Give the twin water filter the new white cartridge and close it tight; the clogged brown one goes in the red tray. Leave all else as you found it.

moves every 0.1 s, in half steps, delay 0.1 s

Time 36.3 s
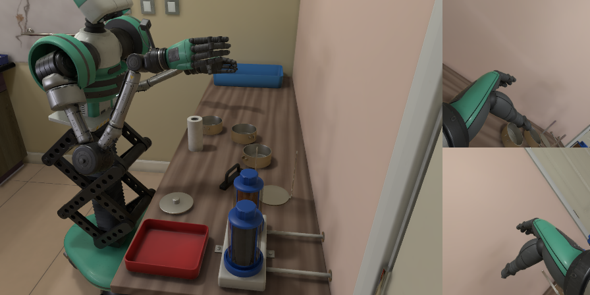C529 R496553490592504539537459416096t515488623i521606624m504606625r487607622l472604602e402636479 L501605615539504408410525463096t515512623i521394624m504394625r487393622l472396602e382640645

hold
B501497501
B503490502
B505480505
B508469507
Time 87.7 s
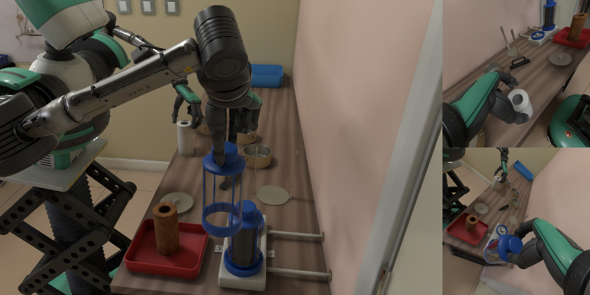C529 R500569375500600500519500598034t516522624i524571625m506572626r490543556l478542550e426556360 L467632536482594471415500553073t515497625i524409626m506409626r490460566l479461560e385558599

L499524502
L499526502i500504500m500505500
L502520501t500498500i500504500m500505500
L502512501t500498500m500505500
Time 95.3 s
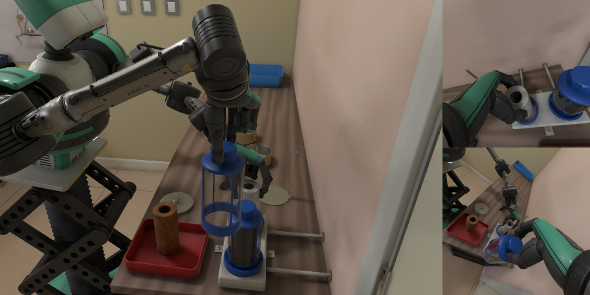C529 R500569375500600500519500598034t516522624i524571625m506572626r490543556l478542550e426556360 L519629426504594467401499486047t517489625i525428625m506426624r490457555l478458551e469602519

L499538502
L499542502t502453485i496524493
L498546499
L504502498500500500500
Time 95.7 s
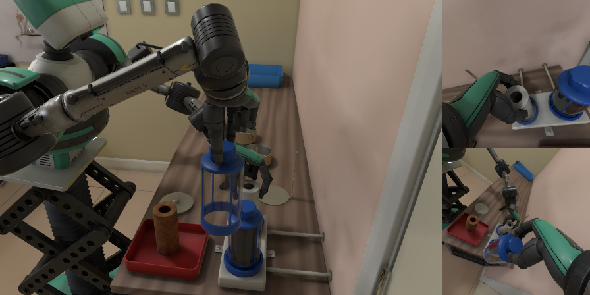C529 R500568375500600500519500598034t516522624i524571625m506572626r490543556l478542550e426556360 L519630426504594466401499486047t517489624i525428625m506427624r490457555l478458551e469603520

hold
hold
hold
R499498502
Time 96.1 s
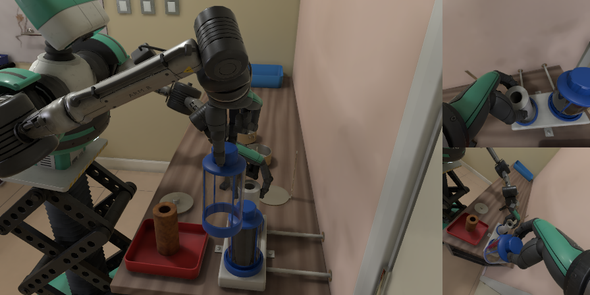C529 R500569375500600500519500598034t516522624i524571625m506572626r490543556l478542550e426556360 L519629426504594466401499487047t516489624i524428625m505427624r490457555l478458551e469603520

hold
Lt502466493i498517496m500515496
L502504501t500490499i499505499m500505499
L502502501t500501500i500499500m500499500
Lt500501500i500499500m500499500
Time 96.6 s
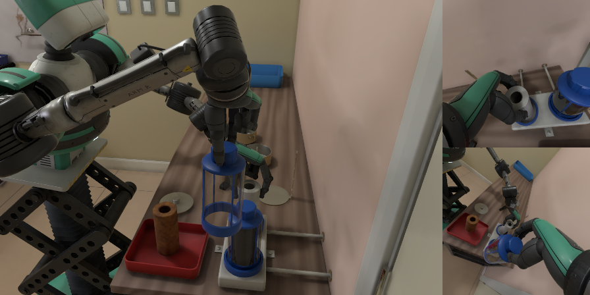C529 R500569375500600500519500598034t516522624i524571625m506572626r490543556l478542550e426556360 L519629426504594466401499486049t517491624i524428626m506426625r490457555l478458551e469603520

Lt500501500i500498500m500498500
L500500500t500501500i500497500m500497500
L500496500t500502500i500492500m500494500r500501502l500501501
L500480500t499505500i500487500m500488501r500502504l500501503
R502498504 L498460499t499508500i500484500m500484501r500502507l501502506
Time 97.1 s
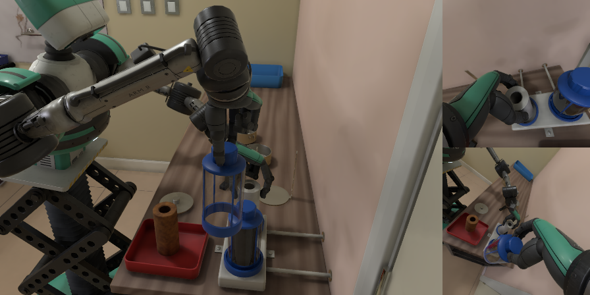C529 R500569375500600500519500598034t516522624i524571625m506572626r490543556l478542550e426556360 L520629426504594466401499486056t517494624i524423626m506422624r490457556l478459551e469603520

R505498516500498500500 L497438500t499509500i499485500m501484501r500500505
R511498536500496500500 L497424508t499506500m501491500r500500503l500500502e511462496
R518498559500494500500 L492422524502498501500r500500502l500500502e512464511
R523498575500492500500 L485428546500496500500r500500502l500501502e511476528
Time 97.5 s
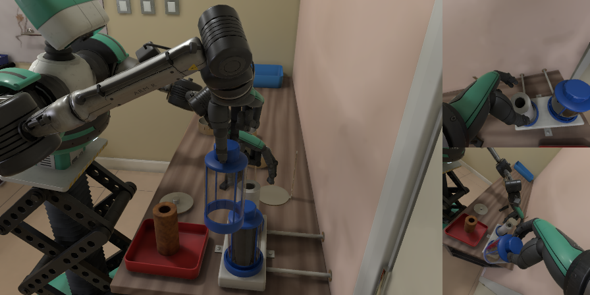C529 R502569379500600500518500598034t516522624i524571625m506572626r490543556l478542550e427555361 L519617426504594466401499486084t515504624i524404626m506404626r490459562l479461556e471598519

R530500590500492500500 L476450575500494500500t500499500r500500502l501501503e509490557
R531498599500490497500 L470468595500492500500r500500502e507486583
R533498603500490497500 L464480603500490500500r500501501e500490593
R532498600500490500500 L463482605502490501500r500501501e492500587
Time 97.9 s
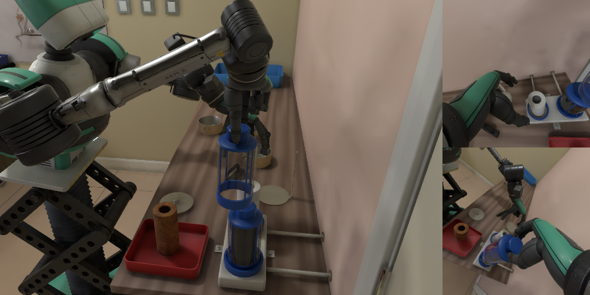C529 R508569397500600500511500599034t516522624i524571625m506572626r490543556l478542550e433554366 L515605441506594466402500482085t515503624i523404626m507404626r490459565l479461559e473594530

R531500599500490500500 L464484603502492501500e486506582
R530508593501490498500 L466484602502492501500e480506583
R525524574501484498500 L466484602502490501500e477488590
R515540549501480498500 L464484603502490501500e471470598
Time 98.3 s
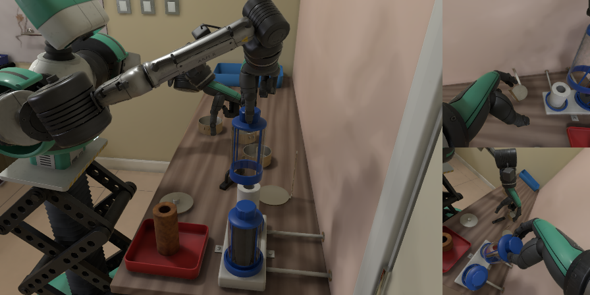C529 R514570418500600500503500600034t516522624i524571625m506572626r490543556l478542550e443552376 L507601463509594467403500475084t515503624i523404626m507404626r490460566l479461559e470594549

R506546525500482500500 L463484602502490501500e461460601
R501540508500484500500 L464484598500492503500e452468594
R499532502501488498500 L469484587499492502500e450480580
R498528499501492498500 L476490572502494501500
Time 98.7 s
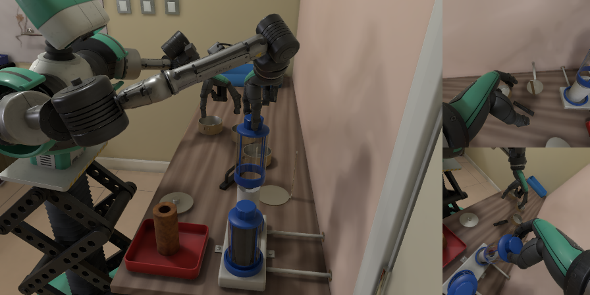C529 R517578425500600500491500600034t516522624i524571625m506572626r490543556l478542550e447556381 L500598482511594467405500469084t515503624i523404626m507404626r490460566l479461559e461588570

R498522499500494500500 L483494550502496501500
R498518499500494500500 L490494530
R500512500 L495498514
hold
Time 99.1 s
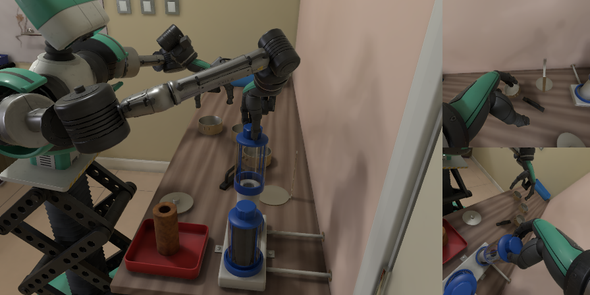C529 R517584426501600501484500599034t516522624i524571625m506572626r490543556l478542550e448559380 L495596496512594468406500465084t515503624i523404626m507404626r490460566l479461559e453586580

hold
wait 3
R498496499
hold
hold
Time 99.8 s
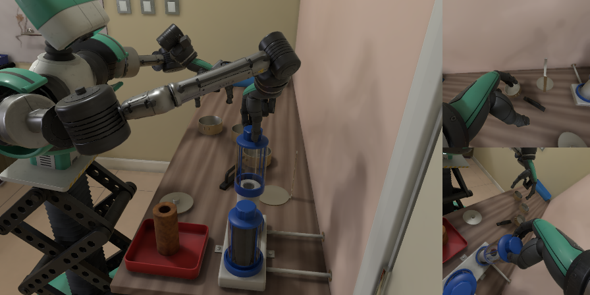C529 R517585425501600501484500599034t516522624i524571625m506572626r490543556l478542550e448559380 L495596497512594468406500465084t515503624i523404626m507404626r490460566l479461559e453586581

R499500502
R499512502500494500500
R497526500500488500500t500528491i499487497
R497544500500480500500
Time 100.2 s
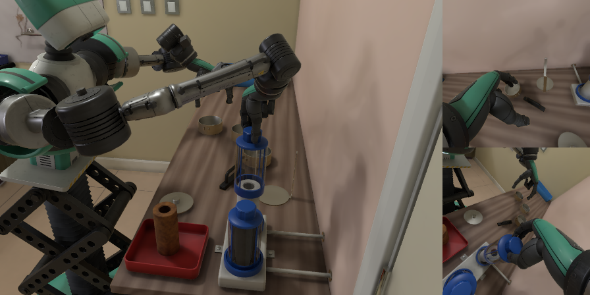C529 R517587426501600501481500598034t516522624i524571625m506572626r490543556l478542550e448559380 L495596497512594468406500465084t515503624i523404626m507404626r490460566l479461559e453586581

R497558500500474500500e514520511
R499564502500470500500e515522516
R499566502498470499500e515526516
R497556500498474499500e512522514
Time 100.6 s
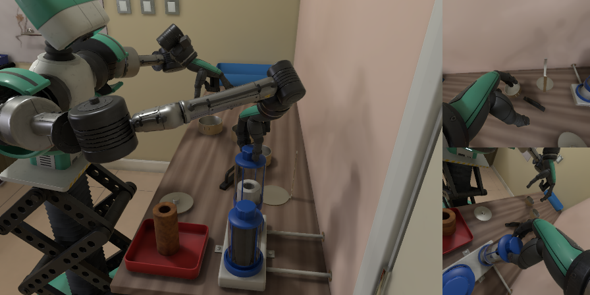C529 R517598426501600501465499594034t514522624i524571625m507572626r490543556l478542550e451564382 L495596497512594468406500465084t515503624i523404626m507404626r490460566l479461559e453586581

R497544500500480500500
R499530502t503528491m499484494
R497524500
R497520500
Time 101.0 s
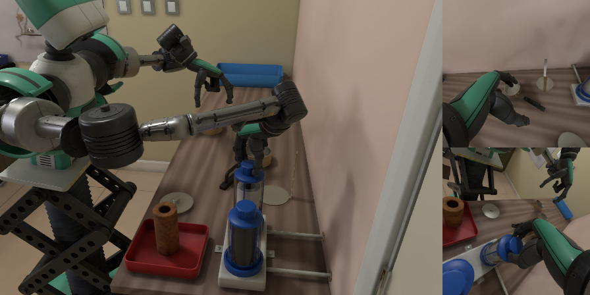C529 R516609426501600501451500587034t515522624i524571625m506572626r490543556l478542550e453568385 L495596497512594468406500465084t515503624i523404626m507404626r490460566l479461559e453586581

R500516500
R500510500500498500500
hold
hold
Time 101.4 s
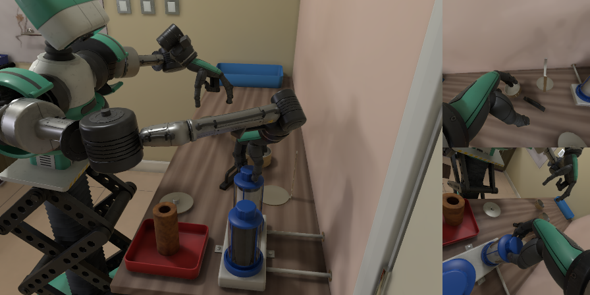C529 R516612426501600501451500587034t515522624i524571625m506572625r490543556l478542550e452570384 L495596497512594468406500465084t515503624i523404626m507404626r490460566l479461559e453586581

hold
R498500499500504500500t502526492i498488497m500485495
R498502499500506500500t502524493i498489497m500486495
R500502500499506502500i498490498m499487496
R500504500499514502500t502523494
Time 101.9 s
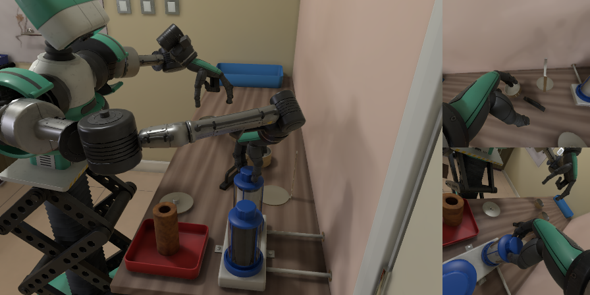C529 R516612426501600501453500588034t515522624i524571625m506572625r490543556l478542550e452571383 L495596497512594468406500465084t515503624i523404626m507404626r490460566l479461559e453586581

R500504500499548502500t502522494m499488496e469496454
R501504498500586500500i499490498m500488496
R501504498501604498500i499491498
R502502497501606498500t501521495e430484427
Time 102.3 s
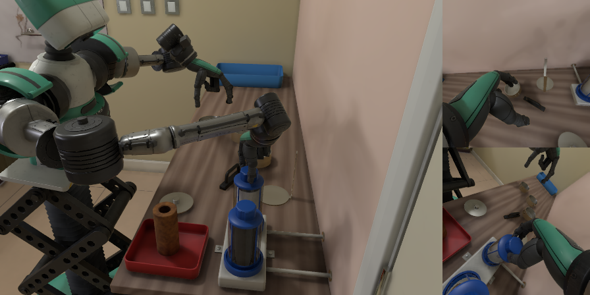C529 R516613426500600500495500600035t516522624i524571625m506572625r490543556l478542550e446570375 L495596497512594468406500465084t515503624i523404626m507404626r490460566l479461559e453586581

R502502497501604498500
R501502498501602498500
R501500498501596498500e458458476
R501500498501590498500
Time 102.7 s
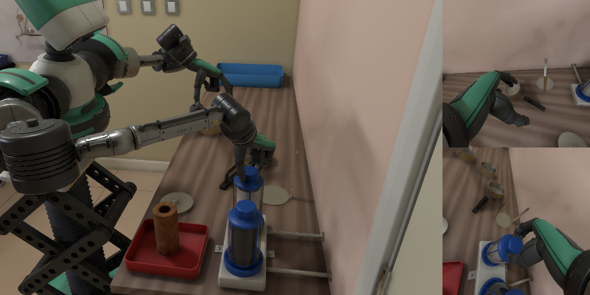C529 R516613426500600500566500575035t516522624i524571625m506572625r490543556l478542550e433566362 L495596497512594468406500465084t515503624i523404626m507404626r490460566l479461559e453586581

R501500498501588498500
R501500498500590500500
R501500498500594500500
R501500498500600500500e537466543
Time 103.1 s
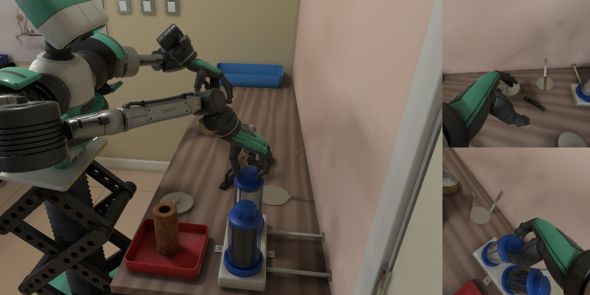C529 R516613426499600500598501518035t516522624i524571625m506572625r490543556l478542550e430557362 L495596497512594468406500465084t515503624i523404626m507404626r490460566l479461559e453586581

R501500498500604500500
R503498500500606500500e554468568
R503498500500606500500
R501498498498606499500
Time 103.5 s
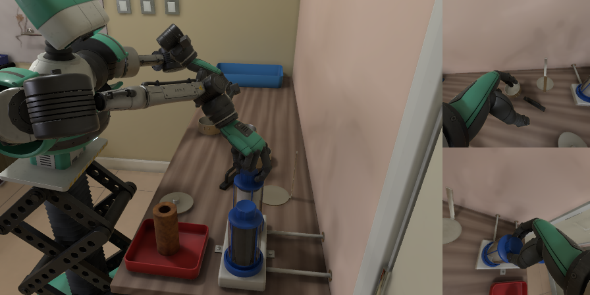C529 R517613426500600501588501452035t516522624i524571625m506572625r490543556l478542550e439551373 L495596497512594468406500465084t515503624i523404626m507404626r490460566l479461559e453586581

R501500498498606499500m500490497e554500584
R501500498500606500500
R501500498500606500500e542516580
R500500497500606500500e534510581
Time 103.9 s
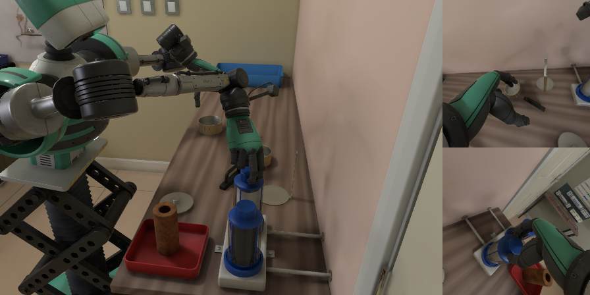C529 R517613426500600500518500402035t515521624i524571625m506572625r490543556l478542550e451551391 L495596497512594468406500465084t515503624i523404626m507404626r490460566l479461559e453586581

R498500499500606500500
R498500499500606500500e527528571
R498500499500592500500e518514569
R500498500501552498500
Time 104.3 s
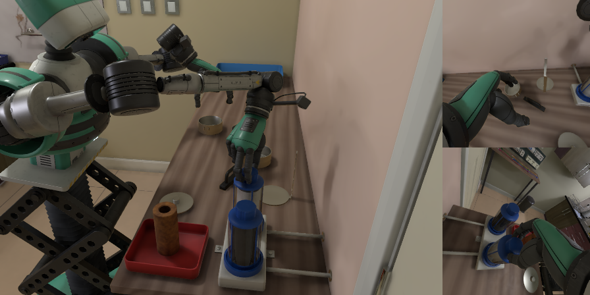C529 R517614426500600500443499418035t515522624i524571625m506572626r490543556l478542550e458555407 L495596497512594468406500465084t515503624i523404626m507404626r490460566l479461559e453586581

hold
hold
hold
R499498502500496500500t502514497i499494499m500492498
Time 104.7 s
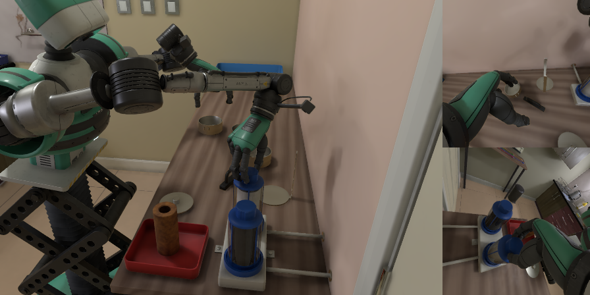C529 R517613426500600500432500427035t514522624i524571625m506572626r490543556l478542550e458556412 L495596497512594468406500465084t515503624i523404626m507404626r490460566l479461559e453586581

R499498502500492500500t500503500i500499500m500498500
R499496502500490500500t500499500i500501500m500501500
R499496502500484500500t499499500i500501500m500501500
R499496502500452500500t499498500i500501500m500502500e486466482
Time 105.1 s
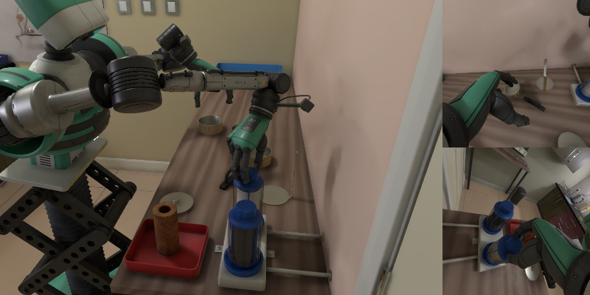C529 R517613426500600500437500423038t516520625i524573625m506574626r490543556l478542550e458555411 L495596497512594468406500465084t515503624i523404626m507404626r490460566l479461559e453586581

R500496500500416500500t499498500i500502500m500502500
R500494500500398500500t499493500i500506500m500507500r500499502l500499501
R499498502500394500500t500494500m500506499r500497503l501498505e462452441
R500498500500396500500t500496500m500503499r500498506l500499504
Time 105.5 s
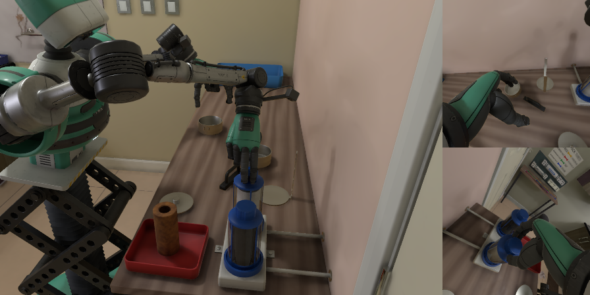C529 R517613426500600500494500400047t514516625i524577626m506579626r490542557l478541551e454547403 L495596497512594468406500465084t515503624i523404626m507404626r490460566l479461559e453585581

R498498499499396502500r500499504l500500504
R497498500500396500500l500499504e452484421
R497498500500396500500r500500502
R497498500500396500500r500500502l501499503e447508417
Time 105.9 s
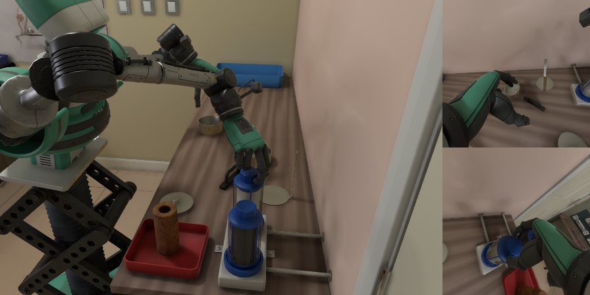C529 R517613426500600500559500419052t515513625i524580625m506580625r490541561l478540556e444540388 L495596497512594468406500465084t515503624i523404626m507404626r490460566l479461559e453586581

R498500499500396500500r500500502
R498500499500396500500r500500502
R500500497502398501500r500500502l500500501e457538437
R500502497502406501500r500500502 L500498500
